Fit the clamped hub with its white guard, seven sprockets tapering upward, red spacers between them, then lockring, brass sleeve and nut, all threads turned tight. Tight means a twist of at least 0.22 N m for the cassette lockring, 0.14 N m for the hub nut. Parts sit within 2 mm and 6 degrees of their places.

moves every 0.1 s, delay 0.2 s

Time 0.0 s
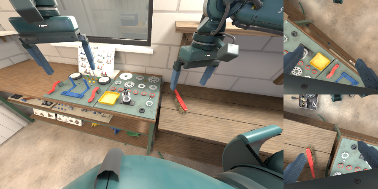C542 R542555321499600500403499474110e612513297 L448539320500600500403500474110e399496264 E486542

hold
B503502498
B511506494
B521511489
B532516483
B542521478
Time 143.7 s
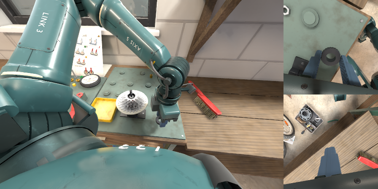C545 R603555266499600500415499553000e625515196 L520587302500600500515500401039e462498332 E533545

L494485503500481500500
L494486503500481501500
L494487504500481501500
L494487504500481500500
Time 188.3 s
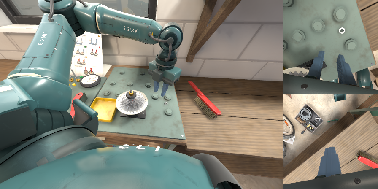C545 R603555267499600500415499553000e625515196 L523577329500600500574500433028e448511339 E533545

L523530508501485500500
L519528506500490500500
L512521504
L505511502
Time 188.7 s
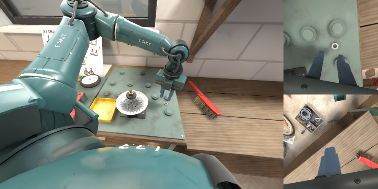C545 R603555266499600500415499553000e625515196 L532589332499600500588501453028e458514340 E533545

L502504501
hold
hold
L499505499
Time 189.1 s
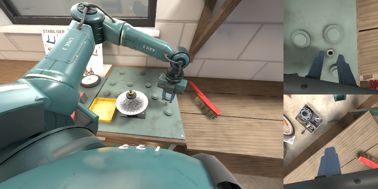C545 R603555266499600500415499553000e625515196 L534594333500600500589500454028e462517341 E533545

L499511499500501500500
L499514499
L499513499
L499509499
L500505500
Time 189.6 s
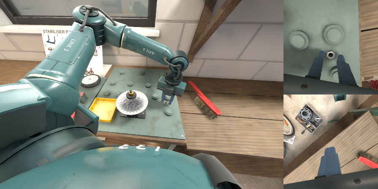C545 R603555266499600500415499553000e625515196 L534597333500600500588500453028e463518342 E533545

hold
hold
L500500500500500500480
hold
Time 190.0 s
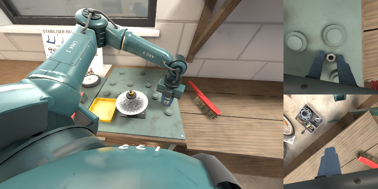C545 R603555266499600500415499553000e625515196 L533600332500600500588500453028e463520342 E533545

hold
hold
L500499500
L500497500
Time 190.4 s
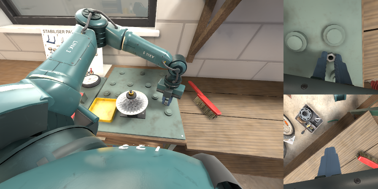C545 R603555266499600500415499553000e625515196 L533600332500600500588500453017e463520342 E533545

L499492500
L495483498
L490476497500498500500
L485471495500492500500
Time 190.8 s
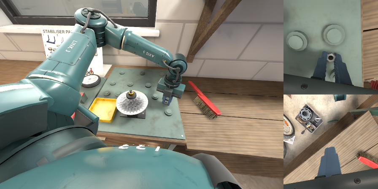C545 R603555266499600500415499553000e625515196 L533598332500600500588500453016e463519342 E533545

L483471494500485500500
L484475494500482500500e482483493
L485479495500481501500
L486482495500481501500
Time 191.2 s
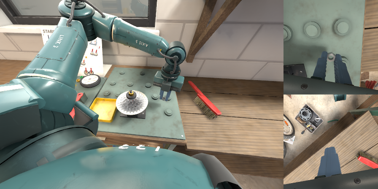C545 R603555267499600500415499553000e625515196 L528587331501600500593500463016e455513340 E533545

L486483495500481500500
L486483495500480500500
L486483495500480500500
L485483495500481500500
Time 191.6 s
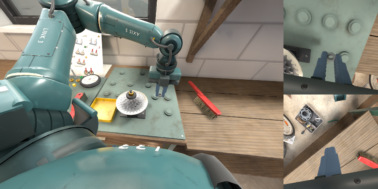C545 R603555266499600500415499553000e625515196 L522579328500600500600500490016e448508337 E533545

L485484495500481500500
L485484494499481500500
L484485494499481501500
L484485494500481501500e483492490
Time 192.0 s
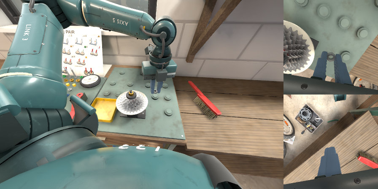C545 R603555266499600500415499553000e625515196 L515572326501600501598499519016e441505335 E533545

L483486495500481500500e482492489
L483486494500481500500
L482486494500480500500
L482487493500480501500
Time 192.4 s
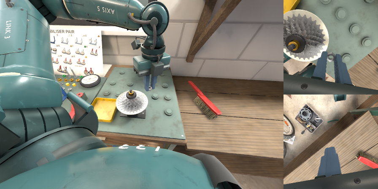C545 R603555266499600500415499553000e625515196 L509565324500600500589500546016e434502331 E533545

L480488493500481501500
L476490492500484500500
L472492491500487500500
L478500492500492500500
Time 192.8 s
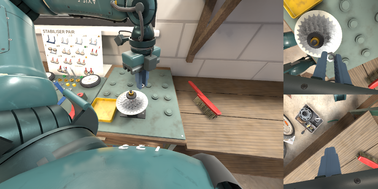C545 R603555266499600500415499553000e625515196 L501560321500600500572500569016e426501326 E533545

L487508495
L495508498
hold
hold
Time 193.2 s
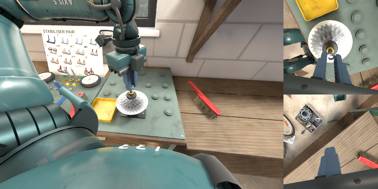C545 R603555266499600500415499553000e625515196 L492560318500600501563499578016e417505324 E533545

L500500500
hold
L500502501
L500503501
L500503500
hold
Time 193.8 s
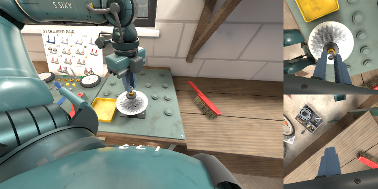C545 R603555266499600500415499553000e625515196 L492561318500600500563500578016e416506324 E533545

hold
hold
L500500501
L500501501
L500502500
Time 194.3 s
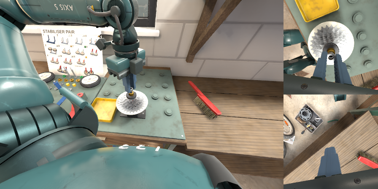C545 R603555266499600500415499553000e625515196 L491562318500600500563500578016e416506324 E533545

L500503500
L500503500
L500505500
L500505500
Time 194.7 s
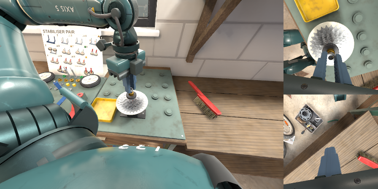C545 R603555267499600500415499553000e625515196 L491562318500600500563500578016e416507324 E533545

L500503500
L500500500
hold
hold
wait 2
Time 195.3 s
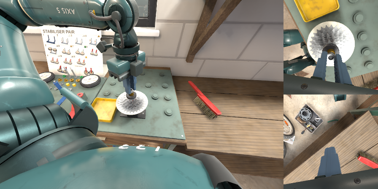C545 R603555266499600500415499553000e625515196 L492563318500600500563500578016e416507324 E533545

hold
L500500500500525500500
L500501500500550500500
L500501500500561500500e501508505
L500501500500561500500
L500501500500561500500
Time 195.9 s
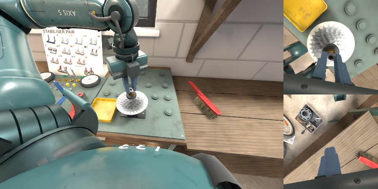C545 R603555266499600500415499553000e625515196 L492563318500600500591500542016e417509326 E533545

L500501500500562500500e501507504
L500501500500562500500
L500501500500562501500
L500501500500562501500
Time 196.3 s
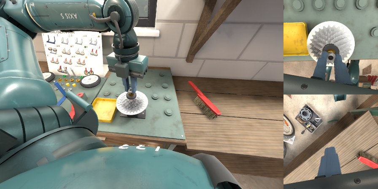C545 R603555267499600500415499553000e625515196 L492563318500600500590500456016e417512327 E533545

L500501500500562500500e501506503
L500501500499561500500
L500501500499561500500
L500501500499562500500e500507503
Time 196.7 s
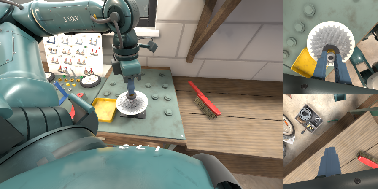C545 R603555267499600500415499553000e625515196 L491564318500600500521500402016e417515329 E533545

L500501500500562500500
L500501500500562500500
L500501500499562500500e501506502
L500501500499562500500
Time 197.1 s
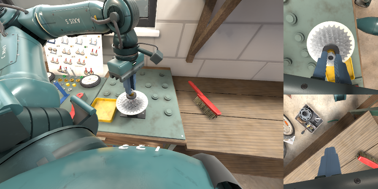C545 R603555266499600500415499553000e625515196 L491564318500600501437500422016e418518331 E533545

L500501500500562500500
L500501500500561501500e502505504
L500501500500561501500
L500501500500562500500e501504502
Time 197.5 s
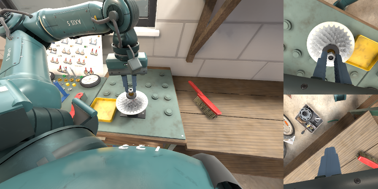C545 R603555266499600500415499553000e625515196 L492563318500600500400500501016e418521332 E533545

L500501500500562500500
L500501500500559501500
L500501500500553501510e502505503
L500501500500533500500
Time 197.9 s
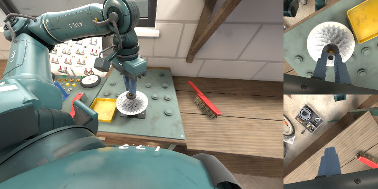C545 R603555267499600500415499553000e625515196 L492564318500600500446500584016e419524334 E533545

L500501500500513500500
hold
hold
hold
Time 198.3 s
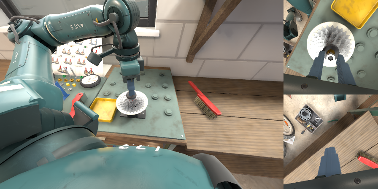C545 R603555266499600500415499553000e625515196 L492564318500600500474500596026e420524334 E533545

L500500500500475500500
L500500500500450500500e498494497
L500500500500439500500
L500499500500438500500
L500500500500438500500e498493497
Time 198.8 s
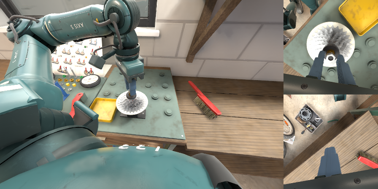C545 R603555266499600500415499553000e625515196 L492564318500600500442500582026e419523333 E533545

L500500500500438500500
L500500499501438500500
L500500500500438500500e498494497
L500500500500439500500
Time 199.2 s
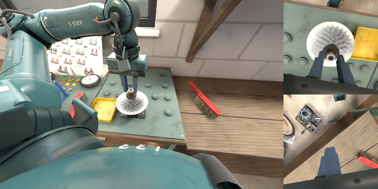C545 R603555267499600500415499553000e625515196 L492564318500600500400500506026e419521332 E533545

L500499500501438499500
L500500500501438500500e498493496
L500500500500438500500
L500500500500439500500
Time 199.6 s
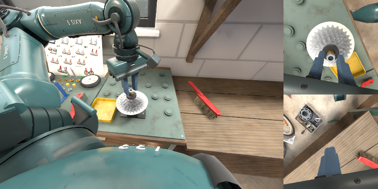C545 R603555267499600500415499553000e625515196 L492564318500600500433500426026e418519331 E533545

L500500500500439500500e498494497
L500500500500438500500
L500500500500438500500
L500500500501438500500e498491495
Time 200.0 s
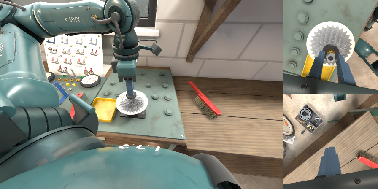C545 R603555266499600500415499553000e625515196 L492564318500600500516500401026e418516330 E533545

L500500500501438500500
L500499499500439500500
L500500500500439500500e499492496
L500500500500438500500
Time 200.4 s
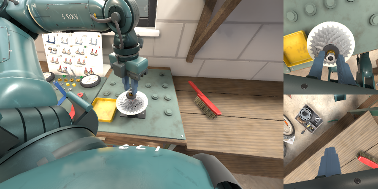C545 R603555267499600500415499553000e625515196 L492564318500600500592500462026e417512328 E533545

L500500500500438500500
L500500500500439500500e499491494
L500500500500443500481
L500499500500464500500
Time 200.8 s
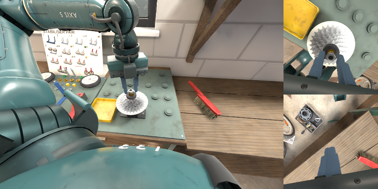C545 R603555267499600500415499553000e625515196 L491564318500600500593500538026e417510326 E533545

L500500500500486500500
hold
hold
hold
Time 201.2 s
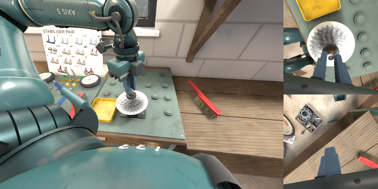C545 R603555266499600500415499553000e625515196 L492564318500600500559500581017e416507325 E533545

L500500500500525500500
L500500500500550500500e501506504
L500500500500561500500
L500500500500562500500
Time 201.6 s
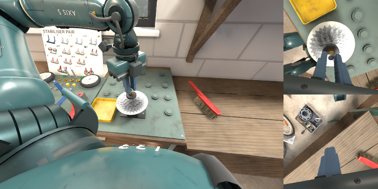C545 R603555266499600500415499553000e625515196 L492564318500600500576500564016e416508325 E533545

L500500500500562500500e501507504
L500500500500561500500
L500500500500561500500
L500500500500562500500e501507504
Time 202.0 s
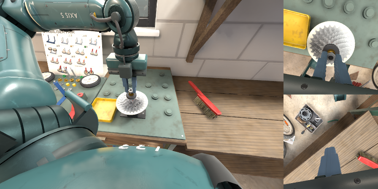C545 R603555266499600500415499553000e625515196 L492563318500600500598500481016e417511327 E533545

L500500500500562500500
L500500500500562500500
L500500500499562500500e501506503
L500500500499562500500
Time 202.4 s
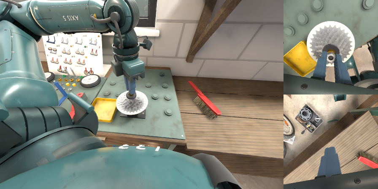C545 R603555266499600500415499553000e625515196 L491564318500600500546500411016e417514329 E533545

L500500500500561500500
L500500500500561500500e501505503
L500500500500562500500
L500500500500562500500
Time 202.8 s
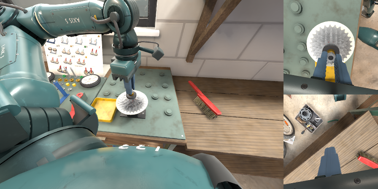C545 R603555266499600500415499553000e625515196 L491563318500600500460500408016e418517330 E533545

L500500500499562500500e502505502
L500500499499562500500
L500500499500562500500
L500500499500562500500e502506503
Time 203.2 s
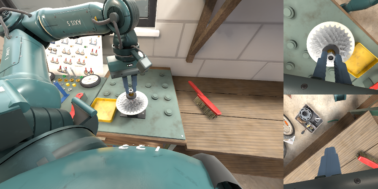C545 R603555266499600500415499553000e625515196 L492564318500600500403500475016e418520332 E533545

L500500499500562501500
L500500500500561501500e502504503
L499500500500561500500
L499500500500557500510
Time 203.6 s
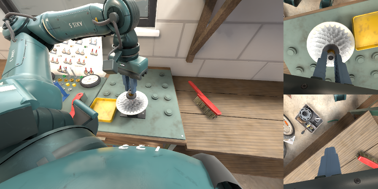C545 R603555266499600500415499553000e625515196 L492564318500600500427500568016e419523333 E533545

L499500500500537501500
L500500500
L501500500500502500500e500497499
hold
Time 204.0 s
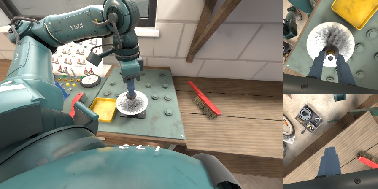C545 R603555267499600500415499553000e625515196 L491564318500600500473500596026e420525334 E533545

hold
hold
L500500500500475500500
L500500500500450500500
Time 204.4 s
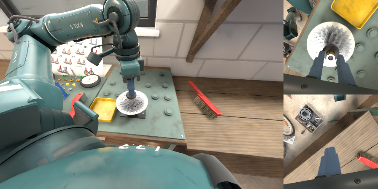C545 R603555266499600500415499553000e625515196 L492564318500600500473500596026e419524334 E533545

L500500500500439500500e498493497
L500500500500439500500
L500500499500438500500
L500500499500438500500e498493497
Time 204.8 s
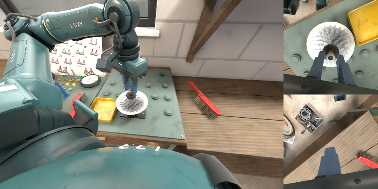C545 R603555266499600500415499553000e625515196 L492564318500600500419500558026e419523333 E533545

L500500500500438500500
L500500500500439500500
L500500500500439500500e498494497
L500500500501438500500
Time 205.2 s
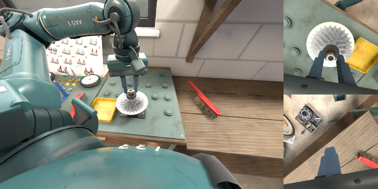C545 R603555267499600500415499553000e625515196 L492564318500600500404500472026e419520332 E533545

L500500500501438500500
L500500500500438500500e498494496
L500500500500438500500
L500500500501438500500
